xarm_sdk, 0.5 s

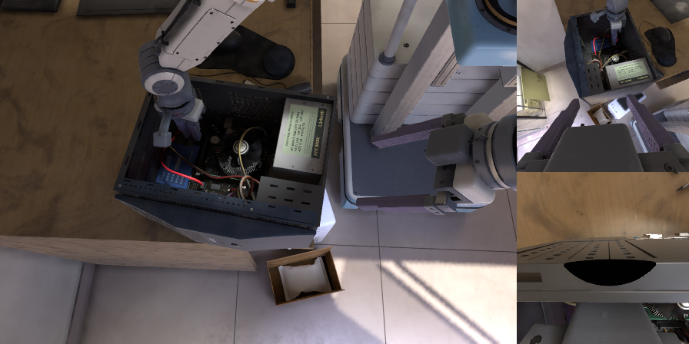R 391 -736 44, -3 -5 -100, 27 96 -5, 13. L 559 -418 293, -17 -56 -81, -96 29 0, 80. Camera 721 -540 728, -34 -6 -94, -5 100 -5
right.set_servo_cartesian([391.0, -735.6, 43.8, -177.0, -0.9, 164.3])
right.set_gripper_position(138)
left.set_servo_cartesian([559.4, -417.7, 293.2, 179.9, -35.7, -106.6])
left.set_gripper_position(849)

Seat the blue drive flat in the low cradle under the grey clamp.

right.set_servo_cartesian([390.7, -735.5, 33.7, -176.9, -1.0, 164.2])
right.set_gripper_position(0)
left.set_servo_cartesian([559.5, -417.7, 293.1, 179.7, -35.7, -106.5])
